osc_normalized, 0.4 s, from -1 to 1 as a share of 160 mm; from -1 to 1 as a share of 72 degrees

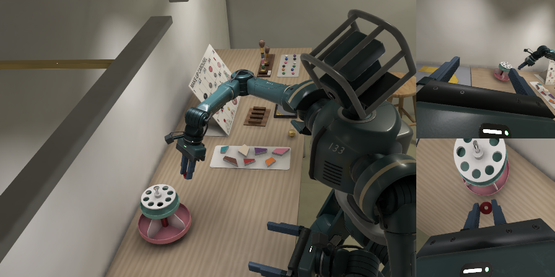R 485 -288 195, 34 13 -93, 33 -94 -1, 27. L 410 262 394, 75 -66 -7, -66 -75 0, 110. Base. Camera 619 872 1171, -16 -79 -59, -95 28 -12

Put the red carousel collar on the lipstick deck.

[0.429, 0.136, 0.165, 0.000, -0.002, -0.081, 0.98, 0.000, 0.000, 0.000, 0.000, 0.000, 0.000, -1.00, 0.000, 0.000, 0.000]
